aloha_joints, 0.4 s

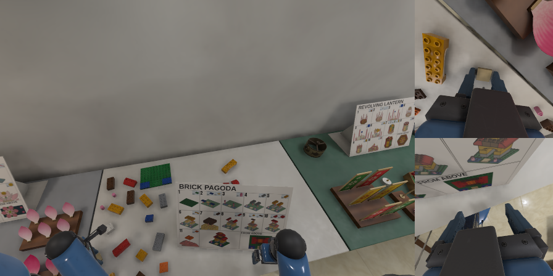R joints 2 -33 136 0 -103 0, 232 -221 79, 0 0 -100, -3 -100 0, 94. L joints 53 -13 112 0 -98 79, 245 435 15, 0 0 -100, 74 67 0, 39. Torso joints 666. Base. Camera 110 0 852, 68 0 -73, 0 -100 0
[0.927, -0.228, 1.946, 0.002, -1.713, 1.379, 0.42, 0.034, -0.575, 2.376, -0.001, -1.798, -0.005, 1.00, 0.666, 0.000, 0.000, 0.000]

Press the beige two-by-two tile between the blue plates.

[0.927, -0.228, 1.948, 0.002, -1.715, 1.379, 0.00, 0.034, -0.575, 2.376, -0.001, -1.798, -0.005, 1.00, 0.666, 0.000, 0.000, 0.000]
